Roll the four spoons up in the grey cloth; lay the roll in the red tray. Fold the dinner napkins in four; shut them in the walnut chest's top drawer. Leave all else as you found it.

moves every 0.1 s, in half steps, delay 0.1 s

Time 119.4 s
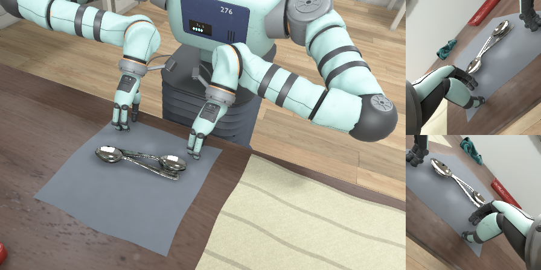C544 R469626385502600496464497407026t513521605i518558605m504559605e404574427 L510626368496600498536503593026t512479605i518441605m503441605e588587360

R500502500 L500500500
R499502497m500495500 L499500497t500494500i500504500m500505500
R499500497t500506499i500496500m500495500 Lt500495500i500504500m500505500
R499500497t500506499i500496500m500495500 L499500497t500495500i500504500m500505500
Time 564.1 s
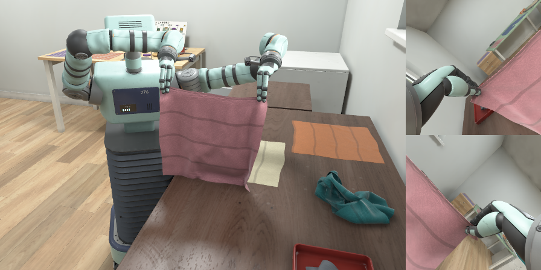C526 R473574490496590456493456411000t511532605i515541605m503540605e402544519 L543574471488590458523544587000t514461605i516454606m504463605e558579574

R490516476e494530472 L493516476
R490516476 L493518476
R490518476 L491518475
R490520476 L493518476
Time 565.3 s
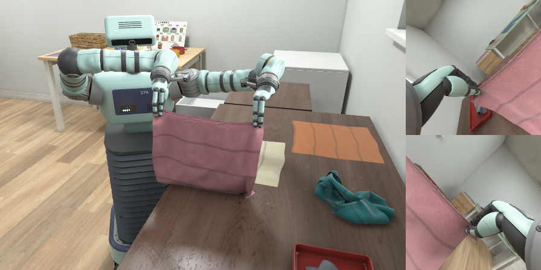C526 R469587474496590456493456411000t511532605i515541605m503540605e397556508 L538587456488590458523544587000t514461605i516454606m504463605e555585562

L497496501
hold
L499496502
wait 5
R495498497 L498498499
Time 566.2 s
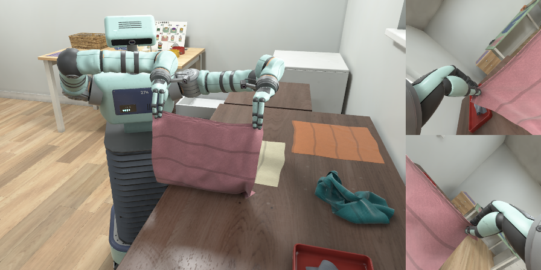C526 R469587474496590456493456411000t511532605i515541605m503540605e397556508 L538587455488590458523544587000t514461605i516454606m504463605e555585561

R495502493 L497502494
R493508487 L496506486
R492512480 L495510479
R491516475 L492516473
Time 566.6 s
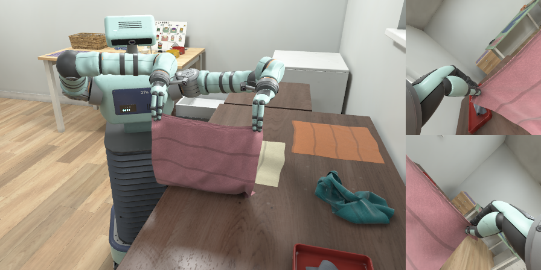C526 R468589471496590456493456411000t511532605i515541605m503540605e397558507 L538589453488590458523544587000t514461605i516454606m504463605e555586560

R488518471 L491518470
R489520469 L491520470
R489520469 L491520470
R489520469 L493520471
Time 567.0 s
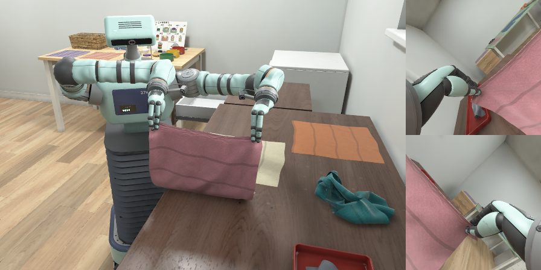C526 R467594464496590456493456411000t511532605i515541605m503540605e395562504 L536594446488590458523543587000t514461605i516454606m504463605e552588554

R489518469 L493518471
R489520469 L491518470
R489520469 L491518470e477508467
R488522471 L490520472e476508469
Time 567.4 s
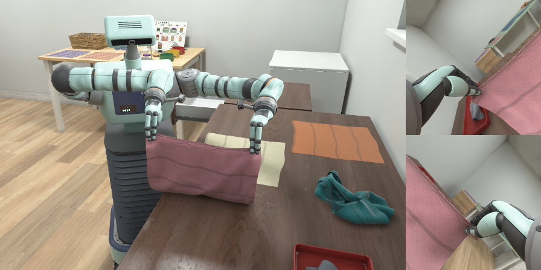C526 R465599457496590456493456411000t511532605i515541605m503540605e393567501 L535599439488590458523543587000t514461605i516454606m504463605e548591548

R490522472e493534487 L492522473e476512469
R489522474 L493522476
R489526474 L491524475
R489526474 L491524475
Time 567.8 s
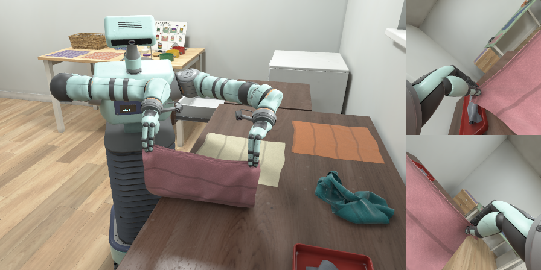C526 R464605451496590456493456411000t511532605i515541605m503540605e392573499 L533605432488590458523543587000t514461605i516454606m504463605e544593542

R490526476 L492524477
R491522479 L492520482
R490518481 L492516485
R493512487 L494512490
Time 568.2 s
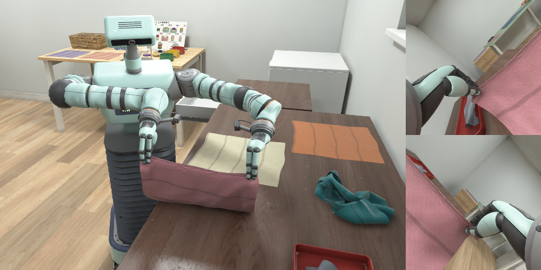C526 R462611445496590456493456411000t511532605i515541605m503540605e391577497 L532611427488590458523543587000t514461605i516454606m504463605e539596537

R494508494 L496506495
R494502499
L498496504
hold
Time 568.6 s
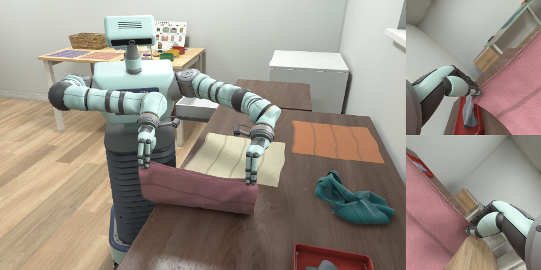C526 R462613444496590456493456411000t511532605i515541605m503540605e391579497 L531613425488590458523544587000t514461605i516454606m504463605e537597535

hold
L498496504
R498496499 L499496502
R497496496 L498496499498500499500
R496498491498500499500 L497496494496500500500
R495500484494500499500 L496498486493500501500
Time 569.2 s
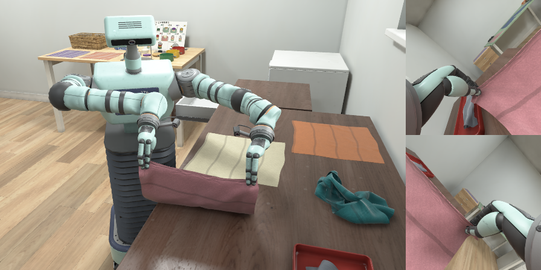C526 R462613443496590456493456411000t511532605i515541605m503540605e391579497 L532613424489590458523544587000t514461605i516454606m504463605e537597535

R495500479491500500500 L499498481493500501500
R496500478492500502500 L498498478493500501500
R496502478493500501500 L498500478492500502500
R495502479491500500500 L499500481492500502500
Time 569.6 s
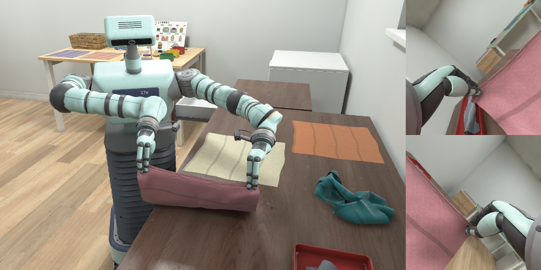C526 R462613438496587452493451413000t511532605i515541605m503540605e392581497 L531613419488588453523548585000t514461605i516454606m504463605e531598531

R496500482493500501500 L496498486493500501500
R495498488496500500500 L497498494
R496496495 L497498501
L494496506498498499500
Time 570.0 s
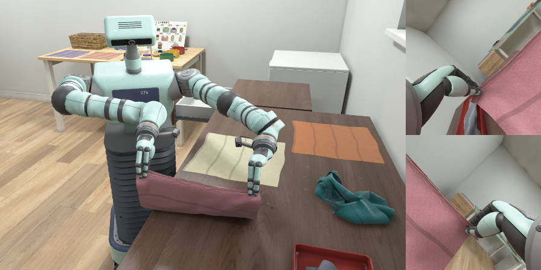C526 R462614434496585448493448415000t512532605i515541605m503540605e392583496 L532614415486585450522552582000t514461605i516454606m504463605e522596525

hold
hold
hold
hold
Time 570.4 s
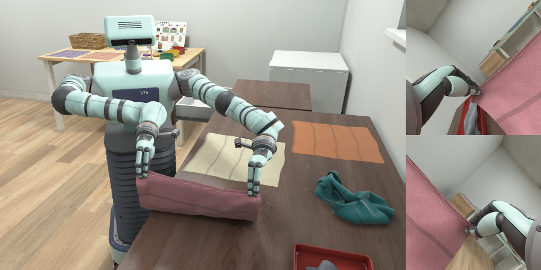C526 R462614434496585448493447415000t512532605i515541605m503540605e392583496 L532614414486585449522553582000t514461605i516454606m504463605e522596525

hold
R495498504 L497496514
R497498510 L499496520
R497498519 L501498528501500498500
R496498525502500501500 L499498536503500499500
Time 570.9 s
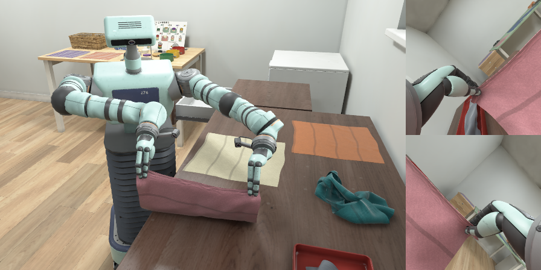C526 R462614435496585448493447415000t512532605i515541605m503540605e392583496 L532614416487585449522553582000t514461605i516454606m504463605e526598527

R497500528 L500498543
R496502532503500499500e497496501 L501500546503500499500
R497504535 L502504544
R497506535 L500506543
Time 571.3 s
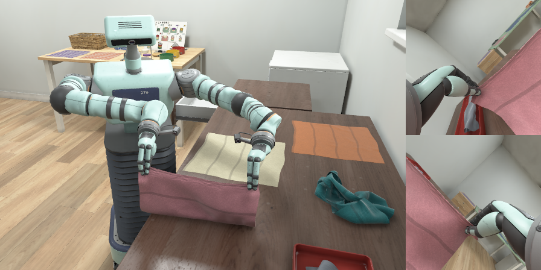C526 R462615441496586449493449415000t511532605i515541605m503540605e391582496 L532615424488586451522551583000t514461605i516454606m504463605e537601536

R500512534 L501512541
R501514532 L502516539499502502500
R501518532497500501500 L503520538497502501500e526510532
R501522532496500500500 L503520538497500501500
